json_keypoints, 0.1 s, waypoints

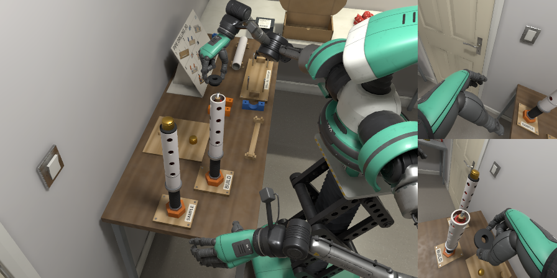R 425 -234 443, -3 19 -98, 93 37 5, 27, tips 15 17 124, 14 73 125, 7 45 63, -10 43 56, -22 42 51. L 498 275 343, 23 -68 -70, -94 -34 2, 96, tips 15 12 123, 21 -106 124, 4 -106 125, -13 -107 122, -28 -104 102. Base. Camera 588 718 1114, -11 -70 -70, -99 14 1
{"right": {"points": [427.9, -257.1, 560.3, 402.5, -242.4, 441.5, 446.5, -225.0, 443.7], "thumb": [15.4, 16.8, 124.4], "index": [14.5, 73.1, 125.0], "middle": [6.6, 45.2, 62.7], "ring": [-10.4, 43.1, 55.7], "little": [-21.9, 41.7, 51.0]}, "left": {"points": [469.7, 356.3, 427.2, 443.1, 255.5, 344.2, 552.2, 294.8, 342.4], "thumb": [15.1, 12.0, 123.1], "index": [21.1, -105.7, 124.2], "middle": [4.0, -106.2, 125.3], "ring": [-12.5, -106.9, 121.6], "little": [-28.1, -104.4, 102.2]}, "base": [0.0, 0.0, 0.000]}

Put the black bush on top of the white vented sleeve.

{"right": {"points": [447.9, -213.5, 598.8, 427.0, -198.9, 480.5, 456.1, -187.4, 480.9], "thumb": [18.1, 53.3, 112.4], "index": [20.2, 38.5, 112.3], "middle": [6.6, 44.5, 62.5], "ring": [-10.7, 43.5, 55.5], "little": [-21.3, 41.1, 51.1]}, "left": {"points": [470.0, 356.6, 427.0, 443.5, 255.9, 343.8, 552.6, 295.1, 342.4]}, "base": [0.0, 0.1, 0.000]}
